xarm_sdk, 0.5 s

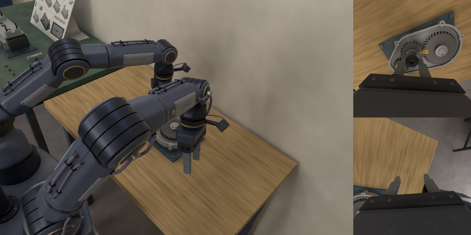R 430 -317 170, -15 -26 -95, -91 -34 24, 64. L 589 -16 121, 0 0 -100, -45 -89 0, 33. Base. Camera 14 -620 814, 54 50 -68, 71 -70 6
right.set_servo_cartesian([429.8, -317.2, 170.2, 166.0, -10.3, -66.6])
right.set_gripper_position(492)
left.set_servo_cartesian([589.0, -15.7, 121.1, -179.8, 0.0, -26.7])
left.set_gripper_position(255)
base.move(0.0, 0.0, 0.0)

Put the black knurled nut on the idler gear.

right.set_servo_cartesian([429.8, -316.8, 170.3, 166.0, -10.3, -66.6])
left.set_servo_cartesian([588.7, -17.8, 112.4, -179.8, 0.1, -26.2])
left.set_gripper_position(0)
base.move(-0.1, 0.0, 0.0)
